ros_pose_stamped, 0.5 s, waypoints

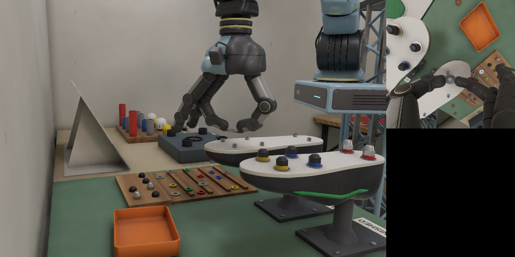R 467 531 200, 0 0 -100, 89 -47 0, 17, tips 0 -22 158, 30 106 170, 0 18 160, -30 106 170. Camera 526 1162 316, 2 -98 -18, -100 -3 1
pose: {position: {x: 0.4667, y: 0.5313, z: 0.2001}, orientation: {x: 0.856, y: 0.517, z: -0.002, w: 0.001}}
gripper: {position: 0.0171}
thumb: {thumb_x: 0.0000, thumb_y: -0.0220, thumb_z: 0.1582}
index: {index_x: 0.0303, index_y: 0.1063, index_z: 0.1701}
middle: {middle_x: 0.0000, middle_y: 0.0184, middle_z: 0.1600}
ring: {ring_x: -0.0303, ring_y: 0.1063, ring_z: 0.1701}

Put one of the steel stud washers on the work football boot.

pose: {position: {x: 0.4625, y: 0.5347, z: 0.1863}, orientation: {x: 0.856, y: 0.517, z: -0.001, w: 0.000}}
gripper: {position: 0.0020}
thumb: {thumb_x: 0.0000, thumb_y: -0.0195, thumb_z: 0.1569}
index: {index_x: 0.0303, index_y: 0.1061, index_z: 0.1702}
middle: {middle_x: 0.0000, middle_y: 0.0141, middle_z: 0.1579}
ring: {ring_x: -0.0303, ring_y: 0.1061, ring_z: 0.1702}
